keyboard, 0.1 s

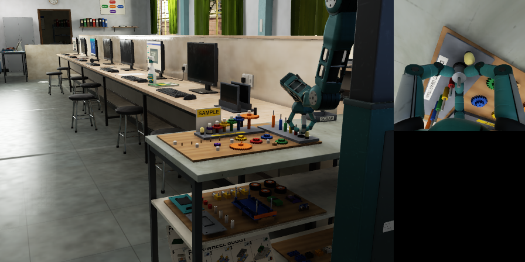R 462 428 1708, 4 100 3, -92 5 -38, 22, tips 0 -20 135, 16 10 135, -16 9 136. Base. Camera 1241, 0 24 97, 100 0 0

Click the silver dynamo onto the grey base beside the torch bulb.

> f2 j1 x15
